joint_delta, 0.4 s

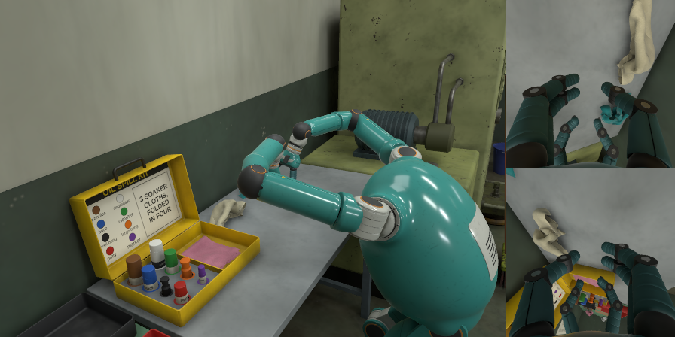R joints 125 67 -77 112 97 -67 -108, 521 -54 992, 29 34 -90, -95 1 -30, 31, tips 0 -25 146, 12 24 147, -12 24 147. L joints 130 58 -80 107 95 -78 -103, 526 46 994, 31 -14 -94, 95 0 31, 32, tips 0 25 146, 12 -24 146, -12 -24 146. Torso joints 385. Base. Camera -196 1208 1643, 51 -78 -37, -85 -53 -6

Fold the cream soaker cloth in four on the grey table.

R500492498491500499498500t500500500i500500500m500499500 L496504500497500503493499t500499500i500500500m500501500 B507507500
